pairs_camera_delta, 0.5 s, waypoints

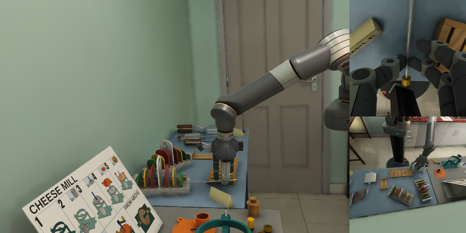R 189 233 1278, 5 92 39, 6 -39 92, 0, tips 0 -13 176, 30 21 179, 0 10 177, -30 73 178. Base. Camera 1395, -8 -98 -20

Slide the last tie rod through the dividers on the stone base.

position x=-14 y=+0 z=+2 rotation rx=-0.1 ry=+0.0 rz=+0.3 thumb thumb_x=+0 thumb_y=+13 thumb_z=-6 index index_x=+0 index_y=+0 index_z=+0 middle middle_x=+0 middle_y=-16 middle_z=-7 ring ring_x=+0 ring_y=+0 ring_z=+0 | base forward=+0 left=+0 turn_left=+0.0
